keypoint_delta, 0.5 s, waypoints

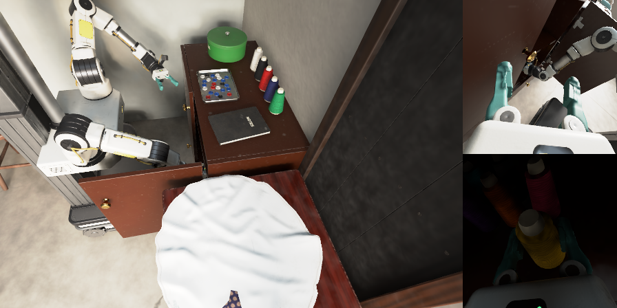R -10 1146 756, 88 40 25, 27 0 -96, 44. L -254 778 1006, 62 27 -73, -71 -19 -67, 72. Camera 1514, 5 79 61, 100 -7 0

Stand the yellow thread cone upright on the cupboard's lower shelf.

R500504500493501523506501475 L501500500500501500500501500
